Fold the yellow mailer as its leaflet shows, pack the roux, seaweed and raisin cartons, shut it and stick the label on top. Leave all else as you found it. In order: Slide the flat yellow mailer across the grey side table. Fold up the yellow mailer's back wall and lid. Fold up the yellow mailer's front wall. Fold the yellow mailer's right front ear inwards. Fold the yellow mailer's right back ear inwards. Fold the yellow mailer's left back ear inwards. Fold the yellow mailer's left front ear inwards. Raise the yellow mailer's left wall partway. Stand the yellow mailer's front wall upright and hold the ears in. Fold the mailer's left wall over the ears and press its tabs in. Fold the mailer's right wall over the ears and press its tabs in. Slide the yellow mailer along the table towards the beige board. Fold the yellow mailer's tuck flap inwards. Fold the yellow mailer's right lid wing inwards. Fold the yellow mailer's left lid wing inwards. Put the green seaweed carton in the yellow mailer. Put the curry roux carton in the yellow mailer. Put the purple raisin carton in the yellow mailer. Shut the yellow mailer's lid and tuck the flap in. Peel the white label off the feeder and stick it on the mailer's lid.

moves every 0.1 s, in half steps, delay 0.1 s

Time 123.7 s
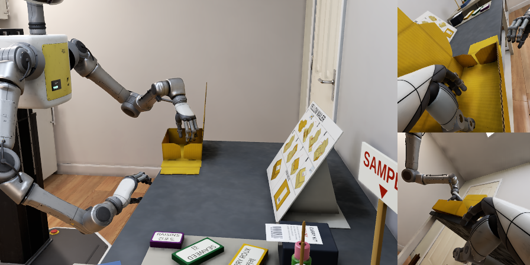C516 R447650588548544576524410537048t513518634i524583636m506583635r489583631e347607535 L485622662500600500447500585062t512488634i525409635m506410635r489410632e417600744

L499532503t500501500
L498520501
L496516502
L496510502
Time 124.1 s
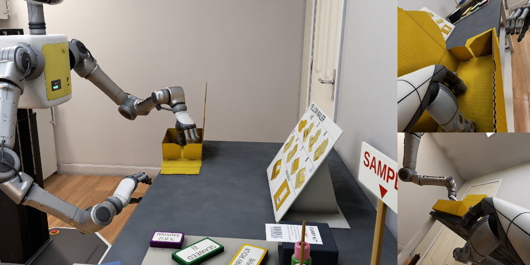C516 R447650588548544576524410537048t513518634i524583636m506583635r489583631e347607535 L485629662501600500447500585066t512491634i524408635m507408635r489408632e414603743

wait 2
Li501500500
Lm500499501
R499498503
hold
R501500502 L497510503m499498501
Li500499501
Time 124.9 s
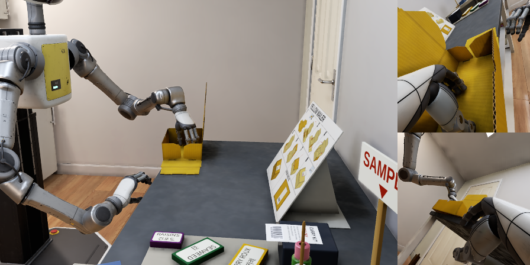C516 R447650588548544576524410537048t513518634i524583636m506583635r489583631e347608535 L485629662501600500447501585066t512491634i525408635m507409635r489408632e414603743

Lt500499500
R499498503
R469498503 L497494503501498502500i500499500m500497501
R427498504 L499470503t500498500i500498500m500499501
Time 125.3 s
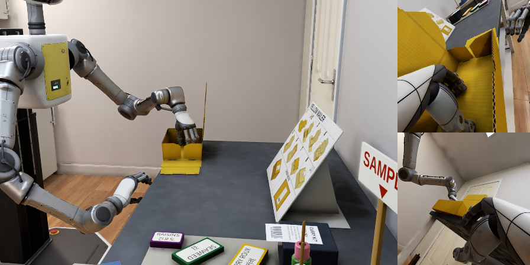C516 R445650589548544576524410537048t513518634i524583636m506583635r489583631e345607535 L485629662501600500446500584067t512490634i525408636m506407636r489408632e414603744

R431496503 L498440501500498500500t501496500i500502500m500503500r500503500
R466496502 L496420500500498500500i500504499m500505499r500504500
L496424502498494501500t501495500i500507499m500506499r500505500
L494436505495488504500t501496500i500504499m500505499r500505500
